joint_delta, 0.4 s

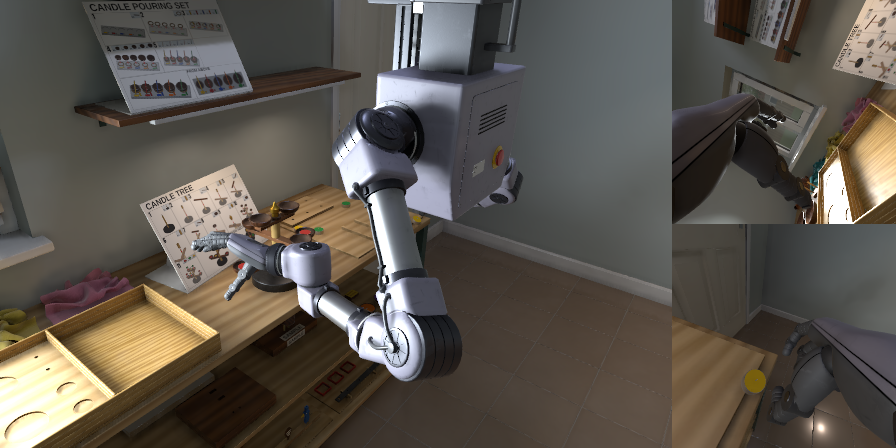R joints -11 39 72 -6 -47 115, 377 -678 61, 38 -4 -93, -2 -100 4, 29, tips 16 16 109, 24 77 110, 5 43 74, -11 40 66, -27 37 60. L joints -51 28 135 -74 -40 68, 314 365 309, 59 53 -61, -77 13 -62, 96, tips 15 12 123, 26 -105 124, 5 -106 125, -16 -106 122, -40 -102 103. Torso joints 561. Base. Camera -426 891 851, 56 -70 -44, -78 -63 1

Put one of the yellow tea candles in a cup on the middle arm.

R609437346435573475501t500500500i499500500m500500500r500500500l500500499 L500499500500501499500t500500500i500500500m500500500
